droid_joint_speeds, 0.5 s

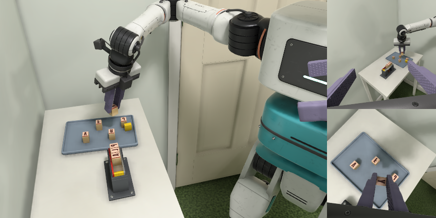R joints 80 103 -84 125 -110 94 113, 282 -545 114, -1 -36 -93, -100 1 1, 23. L joints 65 42 -20 141 -84 72 20, 314 12 415, 26 -89 -37, -96 -28 0, 128. Torso joints 303. Base. Camera 719 105 614, -60 -58 -55, -70 72 0

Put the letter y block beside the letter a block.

[0.00, 0.09, 0.10, 0.19, 0.01, -0.17, -0.61, 1.00, 0.00, 0.00, 0.00, 0.00, 0.00, 0.00, 0.00, 0.00, 0.000, 0.000, 0.000, 0.000]
